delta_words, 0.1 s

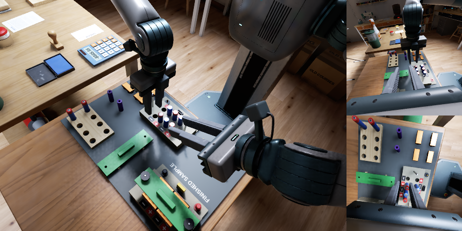R -21 546 412, -1 100 0, 71 0 71, 34. L 51 409 255, -59 54 60, 71 0 70, 34. Camera 662, 7 82 57, 100 -8 0

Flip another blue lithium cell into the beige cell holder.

R left 68 up 11 away 12 tipaway 0 L left 1
